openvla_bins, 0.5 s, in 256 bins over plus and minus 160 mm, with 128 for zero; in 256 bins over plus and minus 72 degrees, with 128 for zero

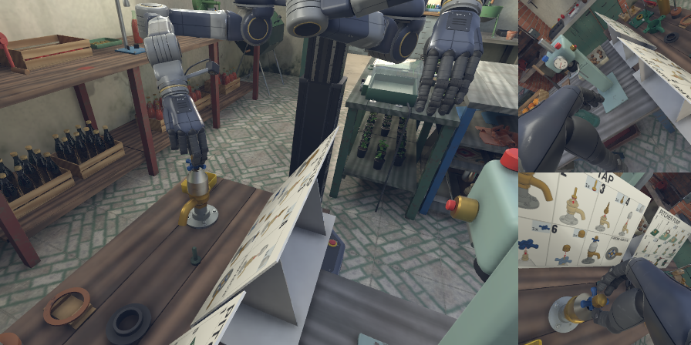R -149 -39 680, -3 82 56, 47 51 -72, 27, tips 15 26 124, 24 67 125, 7 68 126, -10 40 66, -22 40 60. L 301 -140 533, -3 83 56, 41 -50 76, 96, tips 15 12 123, 21 -106 124, 4 -106 125, -13 -107 122, -28 -104 102. Base. Camera 546, 4 -83 -56

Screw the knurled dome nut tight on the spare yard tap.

128 128 128 131 52 77 71 128 128 128 128 128 128 128 128 128 128 128 128 128 128 128 128 128 128 128 128 128 255 128 128 128 128 128 128 128 128 128 128 128 128 128 128 128 128 128 128
